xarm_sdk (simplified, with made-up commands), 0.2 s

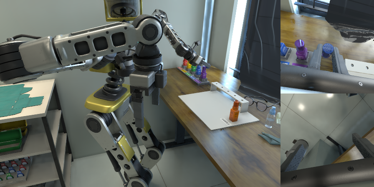R 282 -370 287, 0 0 -100, 0 100 0, 110. L 353 482 151, 68 50 -53, 59 -80 0, 22. Base. Camera 451 -810 569, -36 82 -44, 92 38 -3
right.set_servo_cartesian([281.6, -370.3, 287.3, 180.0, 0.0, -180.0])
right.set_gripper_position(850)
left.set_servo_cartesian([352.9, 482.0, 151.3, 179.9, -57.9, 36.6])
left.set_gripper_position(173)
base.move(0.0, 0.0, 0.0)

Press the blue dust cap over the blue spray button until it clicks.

right.set_servo_cartesian([281.7, -370.3, 287.2, 180.0, 0.0, -180.0])
left.set_servo_cartesian([323.6, 538.8, 153.9, 179.9, -57.9, 36.6])
left.set_gripper_position(0)
base.move(-0.1, -0.1, 0.0)
